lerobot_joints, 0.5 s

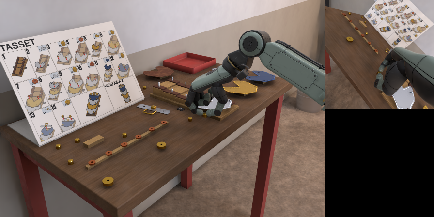R joints -9 -7 119 11 -77 -18, 493 125 831, 0 0 -100, 89 46 0, 0, tips 22 41 128, 25 67 131, 8 52 80, -13 49 71. Torso joints 660. Base. Camera -92 782 1277, 69 -58 -43, -65 -76 -1
{"j1.pos": -9.1, "j2.pos": -7.1, "j3.pos": 119.4, "j4.pos": 11.4, "j5.pos": -76.9, "j6.pos": -17.7, "grip.pos": 0, "thumb_x.pos": 22.4, "thumb_y.pos": 40.9, "thumb_z.pos": 128.2, "index_x.pos": 24.5, "index_y.pos": 67.4, "index_z.pos": 130.6, "middle_x.pos": 8.0, "middle_y.pos": 51.9, "middle_z.pos": 79.6, "ring_x.pos": -13.5, "ring_y.pos": 49.2, "ring_z.pos": 70.8, "t1.pos": 660.2, "forward.pos": 0.0, "left.pos": 0.0, "turn_left.pos": 0.0}

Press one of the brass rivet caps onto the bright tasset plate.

{"j1.pos": 6.0, "j2.pos": -5.2, "j3.pos": 121.2, "j4.pos": 16.4, "j5.pos": -82.5, "j6.pos": -24.8, "grip.pos": 0, "thumb_x.pos": 23.3, "thumb_y.pos": 51.8, "thumb_z.pos": 123.1, "index_x.pos": 26.5, "index_y.pos": 56.5, "index_z.pos": 124.4, "middle_x.pos": 8.0, "middle_y.pos": 53.6, "middle_z.pos": 76.3, "ring_x.pos": -13.5, "ring_y.pos": 51.4, "ring_z.pos": 67.5, "t1.pos": 660.2, "forward.pos": 0.0, "left.pos": 0.0, "turn_left.pos": 0.0}
